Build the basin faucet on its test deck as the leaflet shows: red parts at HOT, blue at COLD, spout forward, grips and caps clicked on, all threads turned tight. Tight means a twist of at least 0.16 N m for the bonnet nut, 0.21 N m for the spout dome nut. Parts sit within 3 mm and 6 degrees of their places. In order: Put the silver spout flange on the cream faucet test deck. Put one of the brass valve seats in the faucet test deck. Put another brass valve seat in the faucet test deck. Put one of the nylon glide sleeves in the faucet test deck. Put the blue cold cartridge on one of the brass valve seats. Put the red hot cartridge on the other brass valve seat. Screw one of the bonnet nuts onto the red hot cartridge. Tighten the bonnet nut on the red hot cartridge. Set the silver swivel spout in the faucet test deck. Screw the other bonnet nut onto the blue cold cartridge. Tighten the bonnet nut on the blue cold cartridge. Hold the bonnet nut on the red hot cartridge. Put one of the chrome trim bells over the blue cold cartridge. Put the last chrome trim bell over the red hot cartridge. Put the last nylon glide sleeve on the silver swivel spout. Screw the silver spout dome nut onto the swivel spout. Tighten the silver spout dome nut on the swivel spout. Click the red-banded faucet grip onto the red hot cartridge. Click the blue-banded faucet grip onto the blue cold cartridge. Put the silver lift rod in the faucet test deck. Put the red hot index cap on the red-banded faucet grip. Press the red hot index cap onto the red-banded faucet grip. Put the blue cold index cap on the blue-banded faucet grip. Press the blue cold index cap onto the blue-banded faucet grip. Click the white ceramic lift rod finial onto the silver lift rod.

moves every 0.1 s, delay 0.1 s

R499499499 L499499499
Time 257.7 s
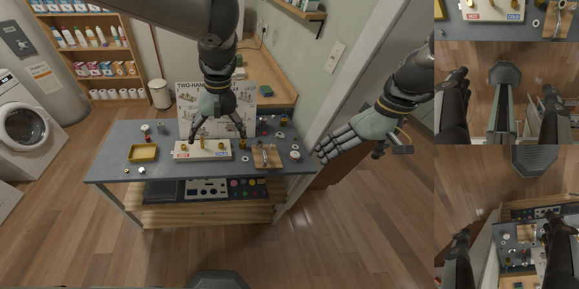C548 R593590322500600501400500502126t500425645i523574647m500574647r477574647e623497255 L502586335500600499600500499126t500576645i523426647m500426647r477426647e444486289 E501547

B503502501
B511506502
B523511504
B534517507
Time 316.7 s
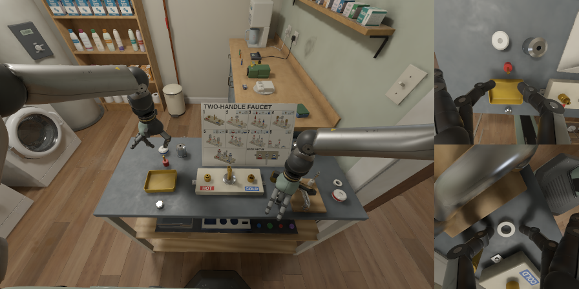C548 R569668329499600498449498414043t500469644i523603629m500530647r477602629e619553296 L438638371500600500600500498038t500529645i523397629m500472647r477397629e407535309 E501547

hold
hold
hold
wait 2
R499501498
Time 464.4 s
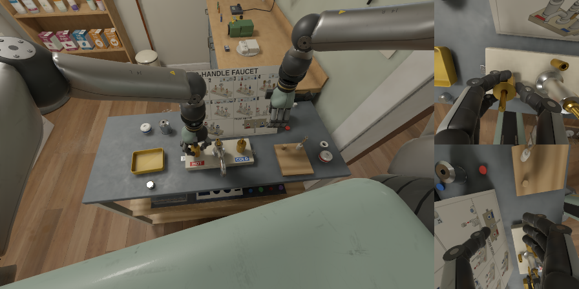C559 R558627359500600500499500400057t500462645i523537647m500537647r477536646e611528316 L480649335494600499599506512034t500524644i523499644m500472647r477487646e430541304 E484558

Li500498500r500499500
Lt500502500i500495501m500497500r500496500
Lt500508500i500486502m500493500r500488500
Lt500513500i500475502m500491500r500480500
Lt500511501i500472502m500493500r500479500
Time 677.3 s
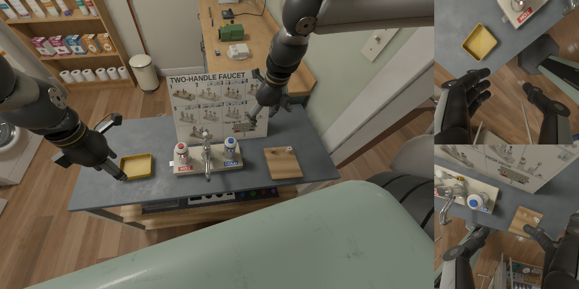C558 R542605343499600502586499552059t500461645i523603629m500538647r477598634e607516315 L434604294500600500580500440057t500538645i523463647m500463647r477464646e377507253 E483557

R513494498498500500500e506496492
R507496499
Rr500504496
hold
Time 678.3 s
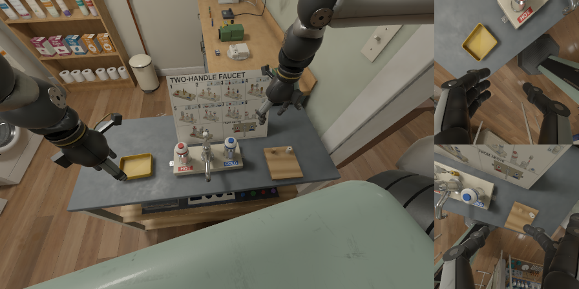C558 R547603343500600500586500552059t500461645i523603629m500538647r477598633e611515310 L434603294500600500580500440057t500538645i523463647m500463647r477464646e377507253 E483557

hold
Rr500504497
hold
hold
Rr500501499
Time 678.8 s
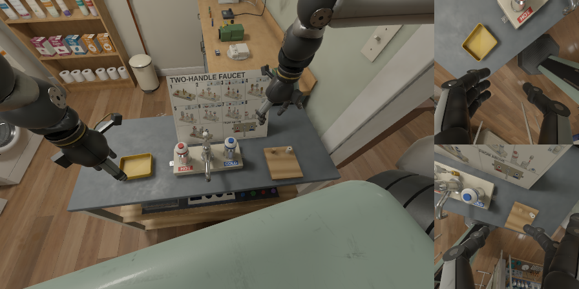C558 R547603343500600500586500552059t500461645i523603629m500538647r477602630e611515310 L434603294500600500580500440057t500538645i523463647m500463647r477464646e377507253 E483557

hold
hold
hold
hold
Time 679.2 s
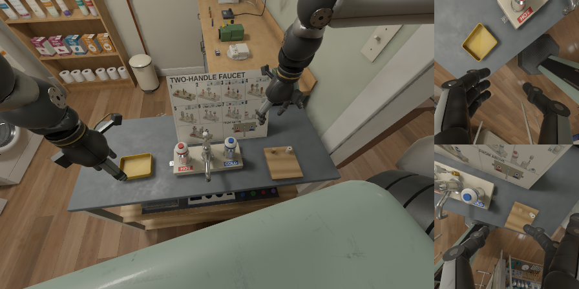C558 R547603343500600500586500552059t500461645i523603629m500538647r477602629e611515310 L434603294500600500580500440057t500538645i523463647m500463647r477464646e377507253 E483557

hold
hold
hold
hold
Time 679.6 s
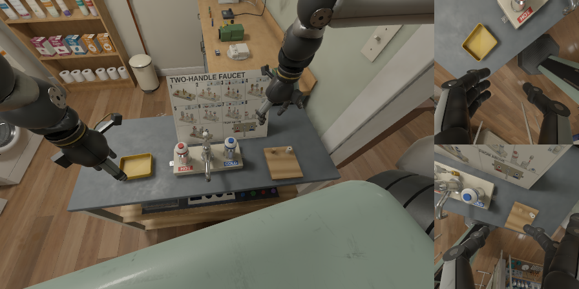C558 R547603343500600500586500552059t500461645i523603629m500538647r477602629e611515310 L434603294500600500580500440057t500538645i523463647m500463647r477464646e377507253 E483557

done
